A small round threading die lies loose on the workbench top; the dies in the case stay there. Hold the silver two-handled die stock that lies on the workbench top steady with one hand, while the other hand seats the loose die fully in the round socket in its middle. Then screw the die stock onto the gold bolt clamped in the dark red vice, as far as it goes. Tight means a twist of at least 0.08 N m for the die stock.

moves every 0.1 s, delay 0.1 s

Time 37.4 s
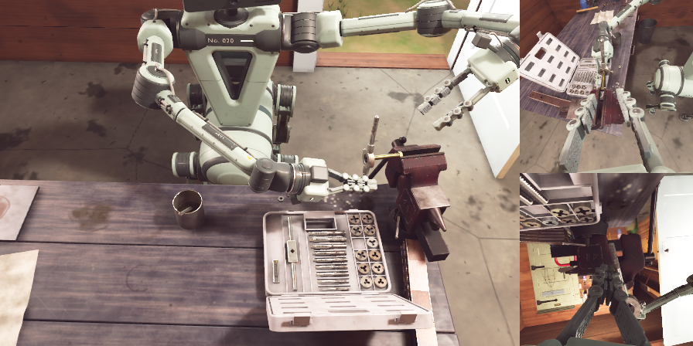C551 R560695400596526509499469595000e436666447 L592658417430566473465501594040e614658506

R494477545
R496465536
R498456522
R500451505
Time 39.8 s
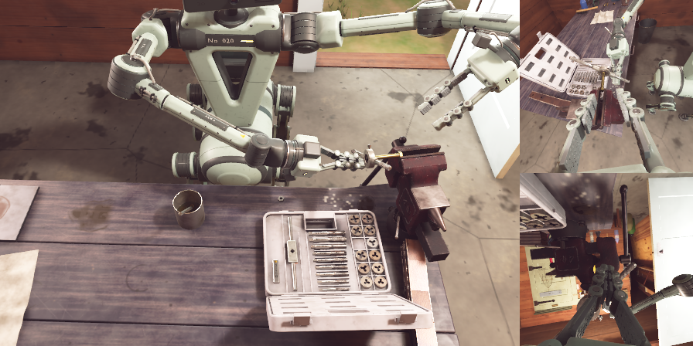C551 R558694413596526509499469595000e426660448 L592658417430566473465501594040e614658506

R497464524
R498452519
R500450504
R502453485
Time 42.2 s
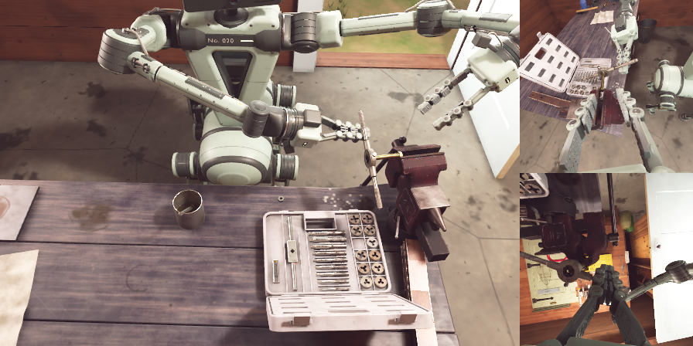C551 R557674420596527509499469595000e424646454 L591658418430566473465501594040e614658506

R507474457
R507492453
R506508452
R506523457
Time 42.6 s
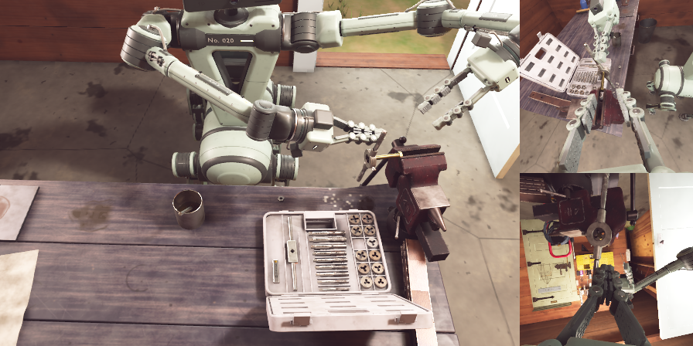C551 R559663403596527511498469595000e438647454 L592658418430566473465501594040e614658506

R505536464
R502545478
R500549493
R498546509
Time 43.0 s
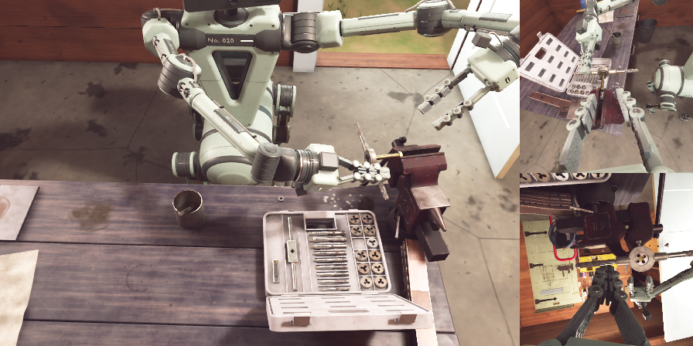C551 R562677389596527511498469595000e453665452 L592658417430566473465501594040e614658506

R496541524e460495491
R494530537
R492516546
R492498549
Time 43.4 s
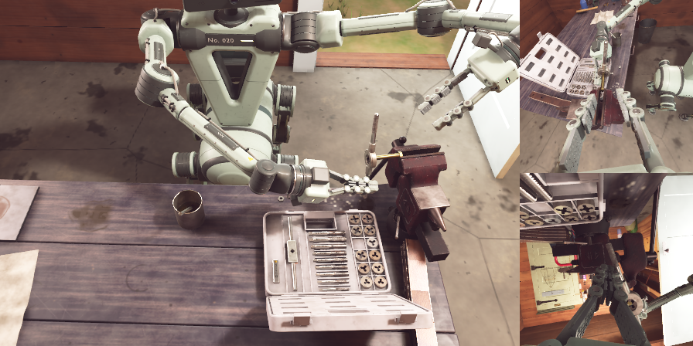C551 R560695398596526509499469595000e438665448 L592658417430566473465501594040e614658506

R493482547
R496475538
R498477524
R499485511
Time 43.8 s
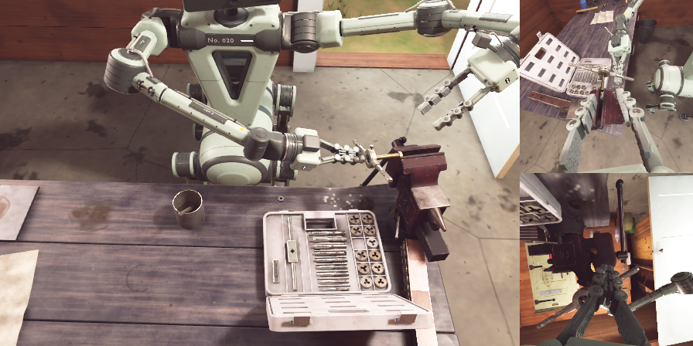C551 R557690417596526508500469595000e424656450 L592658417430566473465501594040e614658506

R500493503
R500498501
hold
hold
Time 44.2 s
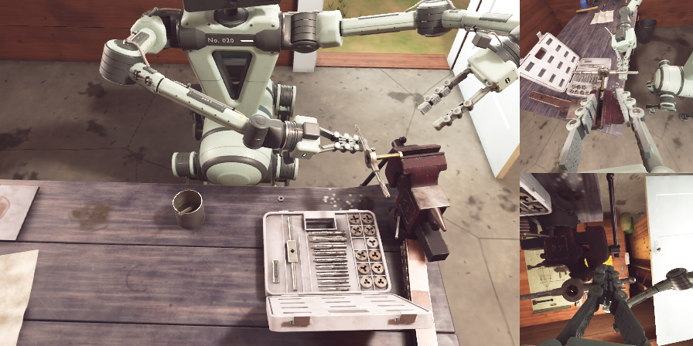C551 R557686420596527509499469595000e423652451 L592658417430566473465501594040e614658506

hold
R500496501
R500493502
R500493503
R500495502
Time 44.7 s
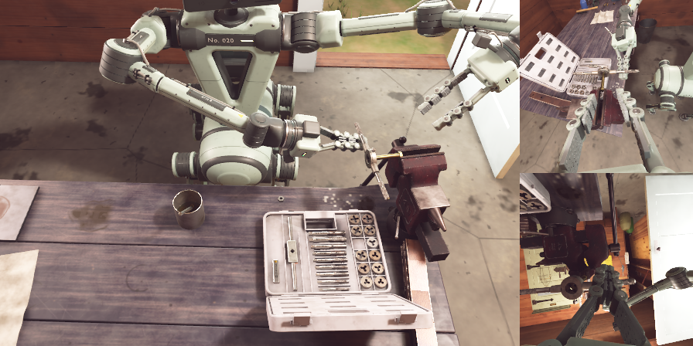C551 R557684420596527510499469595000e423651451 L592658417430566473465501594040e614658506

R500496501
R500496501
hold
hold
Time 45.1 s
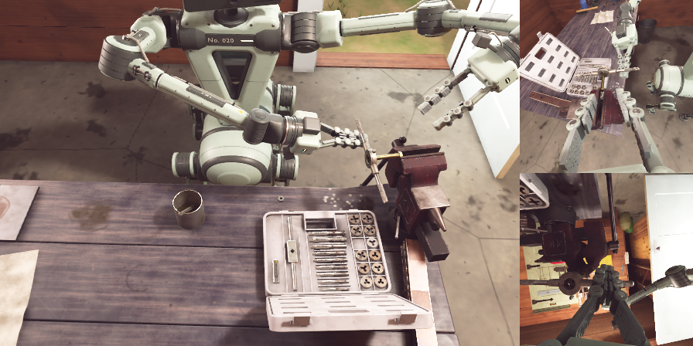C551 R557683421596527510499469595000e423650452 L592658417430566473465501594040e614658506

hold
hold
hold
hold
R500498501
hold
R499497501
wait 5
R500500501
R498502501
R491504500
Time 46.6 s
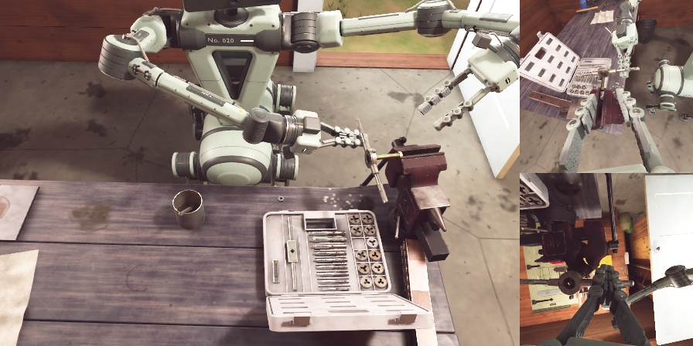C551 R557682421596527510499469595000e423650452 L592658417430566473465501594040e614658506

R482503499500500500540
R472498498500500500540
R466491499500500500540
R466484500500500500540
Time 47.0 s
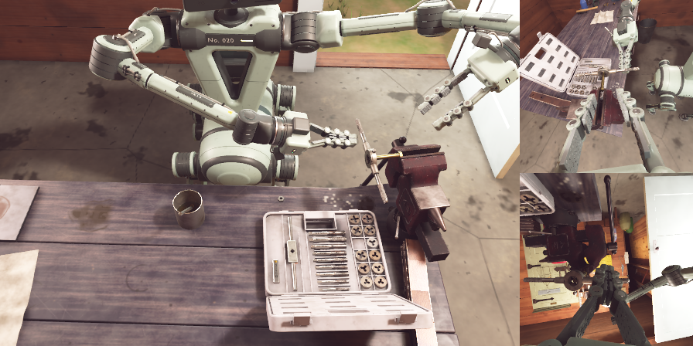C551 R549682421596526509499469595000e416650453 L592658417430566473465501594040e614658506

R469479501501500500540
R475482501501500501540
R482488501500499501535
R491495500
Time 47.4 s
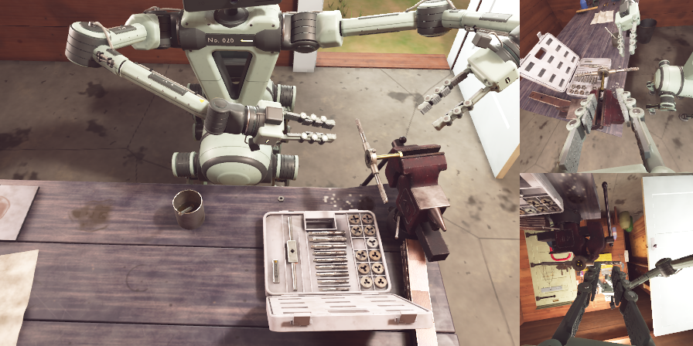C551 R536675421596526509500469595029e404645458 L592658417430566473465501594040e614658506

R497499499500500500500
hold
hold
hold
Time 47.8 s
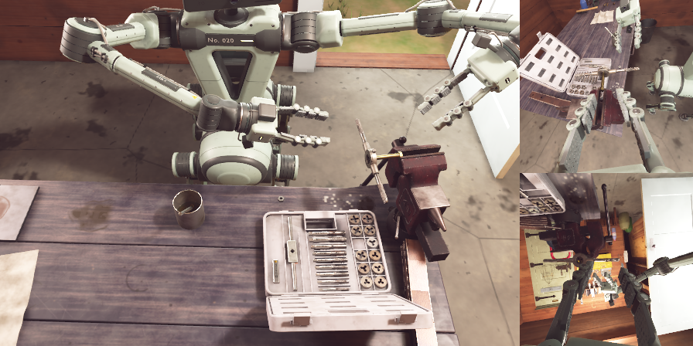C551 R533673421596527509499469595050e402644459 L592658417430566473465501594040e614658506

hold
hold
hold
hold
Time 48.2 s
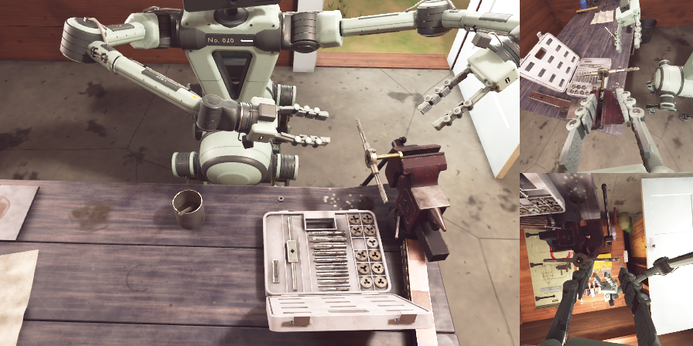C551 R533673421596527509499469595050e402644459 L592658417430566473465501594040e614658506

hold
hold
hold
hold
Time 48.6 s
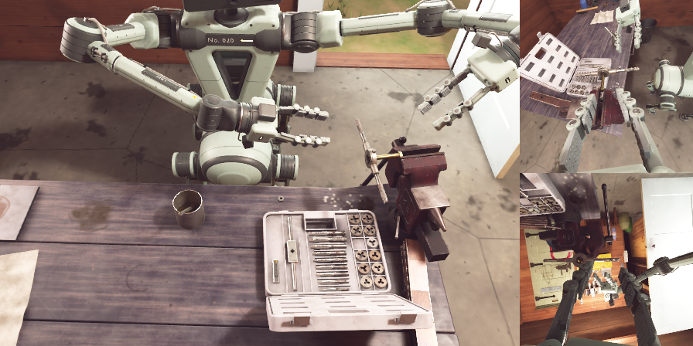C551 R533673421596527509499469595050e402644459 L592658417430566473465501594040e614658506

done
